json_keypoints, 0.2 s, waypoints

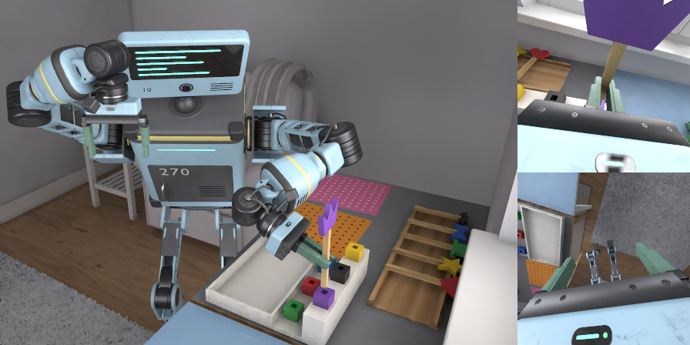R 476 -107 373, 0 0 -100, 0 -100 0, 110. L 642 351 196, 47 81 -35, 86 -51 0, 11. Base. Camera 1439 190 774, -91 2 -42, 1 100 1
{"right": {"points": [476.2, -107.3, 493.0, 476.1, -42.5, 372.9, 476.1, -172.5, 373.1]}, "left": {"points": [585.6, 253.8, 238.1, 655.7, 342.8, 195.8, 629.0, 358.5, 195.9]}, "base": [0.0, 0.0, 0.000]}

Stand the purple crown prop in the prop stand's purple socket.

{"right": {"points": [476.3, -107.2, 492.5, 476.2, -42.4, 372.4, 476.2, -172.4, 372.6]}, "left": {"points": [587.2, 256.3, 223.6, 652.9, 347.7, 180.8, 635.6, 358.0, 180.9]}, "base": [0.1, -0.1, -0.001]}
